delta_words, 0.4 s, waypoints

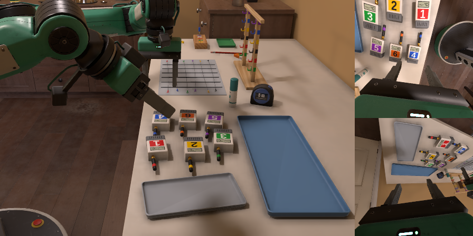R -36 270 585, 61 71 35, -48 -2 88, 70. L -45 369 927, -1 100 1, -100 -1 1, 66. Camera 506, 0 46 89, 100 0 0

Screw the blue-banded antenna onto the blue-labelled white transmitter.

done
